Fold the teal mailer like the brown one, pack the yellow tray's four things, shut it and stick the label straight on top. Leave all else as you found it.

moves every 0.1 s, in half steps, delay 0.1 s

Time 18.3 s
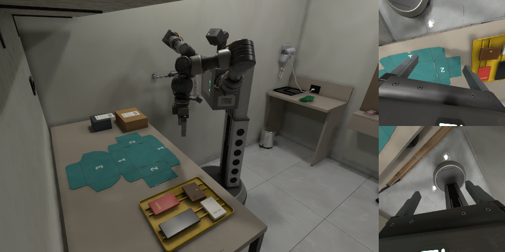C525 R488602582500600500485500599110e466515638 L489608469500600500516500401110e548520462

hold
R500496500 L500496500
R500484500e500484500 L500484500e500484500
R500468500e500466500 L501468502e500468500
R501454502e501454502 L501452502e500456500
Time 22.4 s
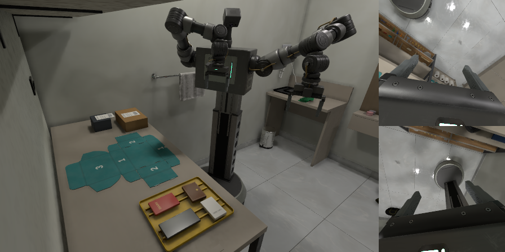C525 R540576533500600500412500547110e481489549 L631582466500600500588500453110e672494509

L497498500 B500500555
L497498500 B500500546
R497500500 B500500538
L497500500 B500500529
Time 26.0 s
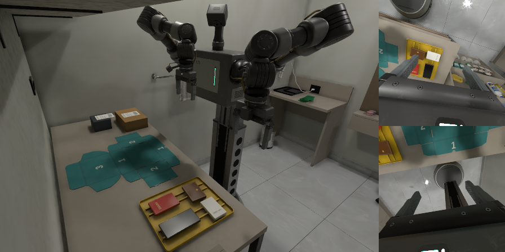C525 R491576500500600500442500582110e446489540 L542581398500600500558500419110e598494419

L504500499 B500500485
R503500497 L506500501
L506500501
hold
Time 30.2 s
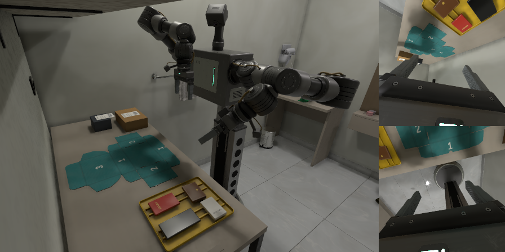C525 R490576501500600500444500583110e446489542 L510584408434570528451488414110e615544410

Re500500500 L446548516495520507500e450542474
L434554524492524506500e436540470
L421558534489530506500e418546469
L415564544487534506500e405546470
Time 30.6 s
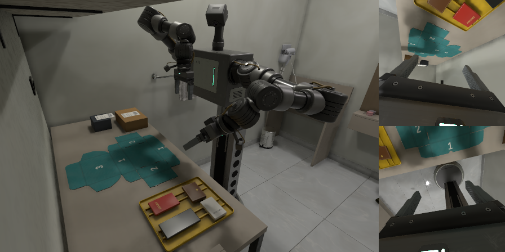C525 R490576501500600500444500583110e446489542 L497595413437569536437482424110e601553404

L407568554482540507500e392540473
L402568563477544506500e376530475
L402568570473548504500e367520483
L405566576467552504500e357508491
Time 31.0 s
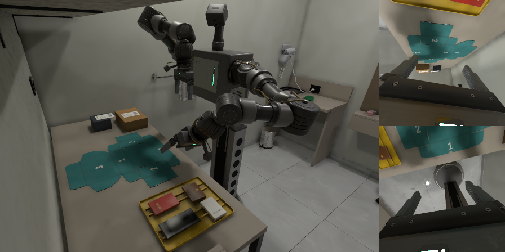C525 R490576501500600500444500583110e446489542 L477610425447572544418469451110e576560399

L409562575461556503500e352492500
L418558570456560503500e354484512
L428552560453560503500e359468521
L436548548450560502500e364456530
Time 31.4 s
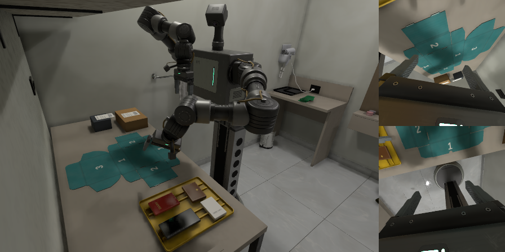C525 R490576501500600500444500583110e446489542 L462621438461583541409460494110e553558400

L441538533447560502500e371448539
L448528519446558501500e380446547
L454518504448552499500e396442550
L460510492449548498500e411444550
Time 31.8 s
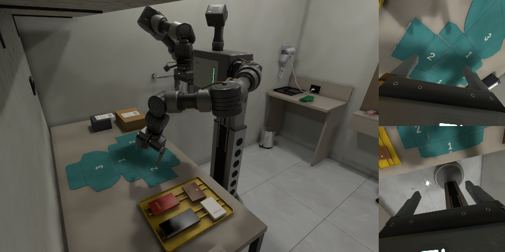C525 R490576501500600500444500583110e446489542 L450629444474594521418467546110e526549408

L463502484452544498500e422446554
L468494480459538498500e439454548
L474490478465530498500e450462544
L478488479470524499500e464466535
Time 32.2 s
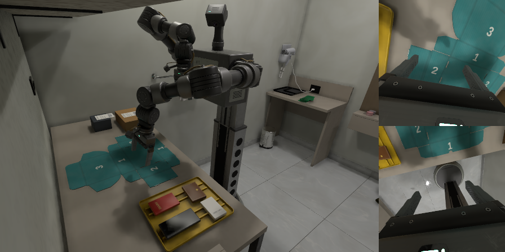C525 R490576501500600500444500583110e446489542 L441628440478598495438491578110e507536421

L484492484477516498500
L490492490487510500500
L497498497494504499500
hold
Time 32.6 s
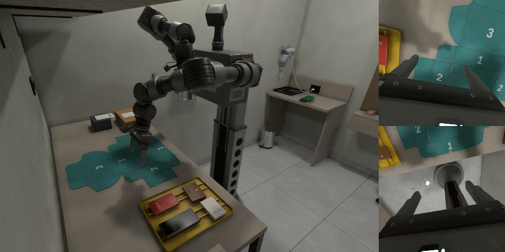C525 R490576501500600500444500583110e446489542 L439627438478597486446500584110e503533424

hold
hold
R457522504496538501460 L498498501501500502460
R413546507493578501460 L498498501501500502460
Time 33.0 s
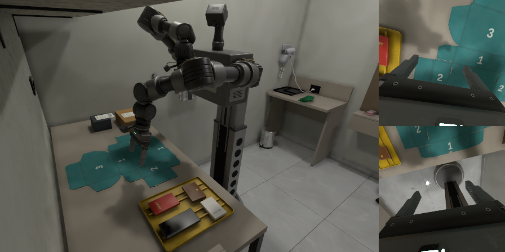C525 R489576501500600500446500584110e446489542 L439627438478597486445500584110e503533425

R388558509491594502460 L496500501500498500460
R384558510491594502460 L496502501500500500460
R387558511490596503460e445530540 L498500501500500500460
R392556511490596503460e455522540 L503498500500500500460
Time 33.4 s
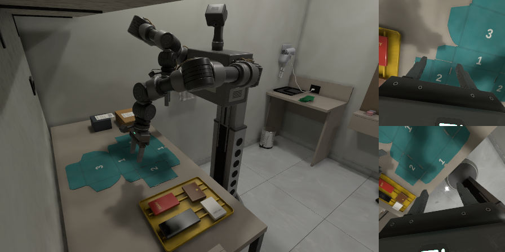C525 R466588503497600495511506599070e431498549 L438627438478596486445500584064e503533424

R395554509490594503460e457532536 L503498500500500500460
R391556510491596502460 L503500500500500500460
R391556510489596499463 L500502500500500500472
R395552509486594499500 L497500500
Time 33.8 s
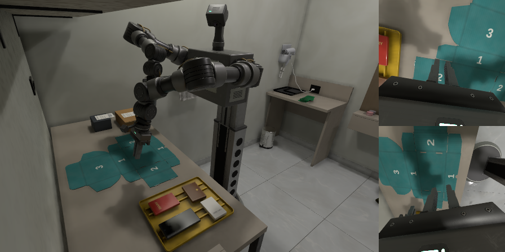C525 R444600505491599493572512569015e421506557 L439627438478596486445500584006e503533424

R400550508483594498500
R403550508482596497500
R404550509481596495500
R403550508481594495500e469550541
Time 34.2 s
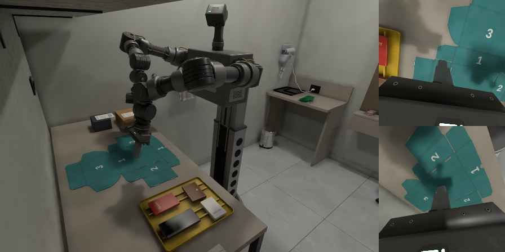C525 R423611507487598489599514505000e412518565 L439627438478596486445500584000e503533424

R401550506481592495500e475548536
R401548506479592497500
R403550508481594495500
R408546508481590495500
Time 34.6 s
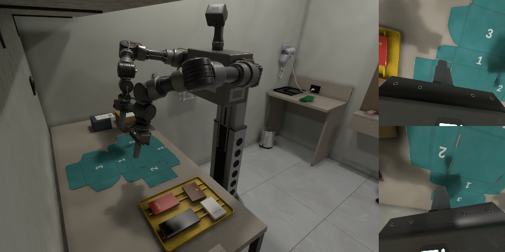C525 R402622509482597486580506440000e406529573 L439627438478596486445500584000e503533424

R441530504487558497500
R477510501
hold
hold
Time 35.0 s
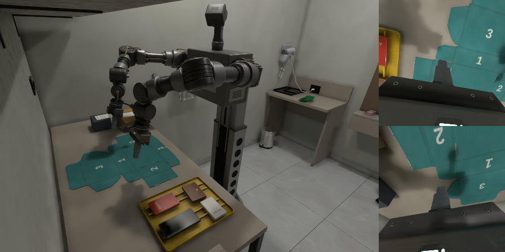C525 R391627510479597486555500417000e404537576 L439627438478596486445500584000e503533424

hold
hold
R511528470490500498500 L500530487505506491500
R524556438481502495500 L501560473509512482500
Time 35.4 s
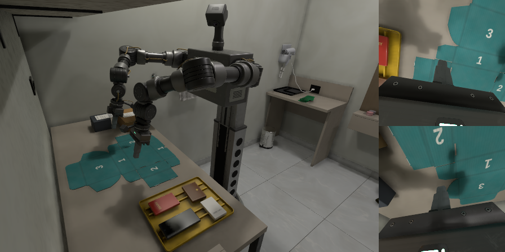C525 R392629508479596483555498417000e404539575 L439629437480597487446500584000e503534425

R530572423476502493500 L500576466512516480500
R530572423475500492500 L499572464512516480500
R533570426474500493500e511566478 L502572467511516478500
R529566432475502495500 L503568472510514481500
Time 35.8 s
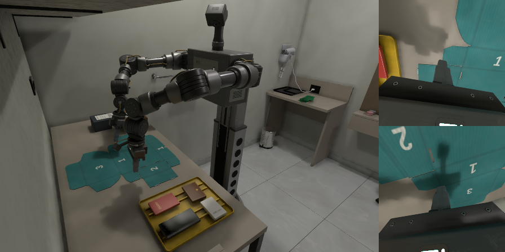C525 R398642494483594470554483418000e405550572 L439643431492600496455500589000e499542428

R518556456485500497500 L502560483507510489500
R507546484493500498500 L498552494502504496500
R502528496 L489530512e487534521
R501520502498500501500 L483510527498500504500e495518509
